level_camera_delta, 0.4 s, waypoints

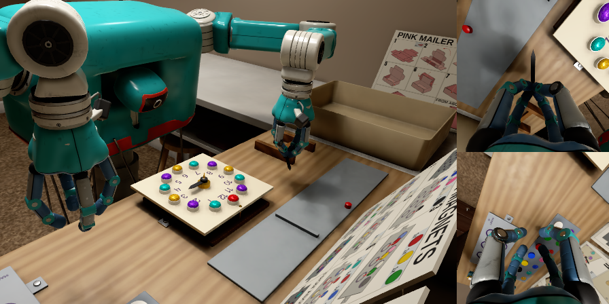R -171 282 362, -1 100 1, 61 1 -79, 31, tips 0 -22 123, 22 0 123, 0 22 123, -22 0 123. L 148 338 680, 1 100 1, -72 1 -69, 2, tips 0 6 121, 9 0 122, 0 -9 122, -9 0 122. Base. Camera 419, 3 46 89, 100 -6 0

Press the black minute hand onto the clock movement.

R500500500500500500501t500500500i500500500m500500500r500500500 L415484456499452500498t500486490i476500482m500525481r526500481 B500500500
